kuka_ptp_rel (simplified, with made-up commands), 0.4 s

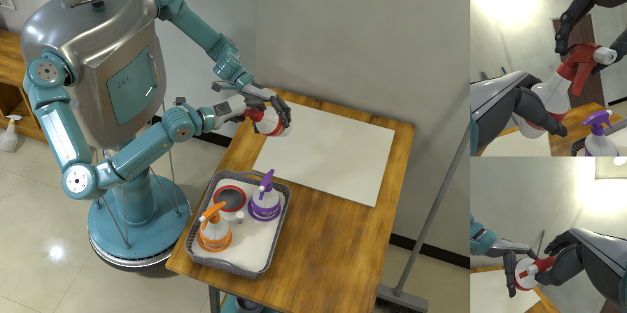R joints 63 32 -48 106 64 -38 19, 543 6 1174, 24 66 -71, 59 48 65, 44, tips 15 17 124, 22 76 126, 4 77 125. L joints 41 23 -42 116 -2 -63 74, 580 66 1087, 56 -45 -70, -83 -23 -51, 81, tips 13 2 126, 21 -100 126, 4 -89 127. Torso joints 351. Base. Camera 1012 -842 2151, -33 55 -77, 85 52 0

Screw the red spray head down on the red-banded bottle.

R: PTP_REL {A1 -3.03, A2 -9.83, A3 5.86, A4 6.90, A5 -27.06, A6 -28.45, A7 42.46}
R: GRIP(43.3)
L: PTP_REL {A1 -8.62, A2 -10.04, A3 -2.74, A4 -5.87, A5 -39.60, A6 1.44, A7 20.27}
L: GRIP(65.9)
L: SET_thumb({thumb_x 1.7, thumb_y 0.7, thumb_z -0.3})
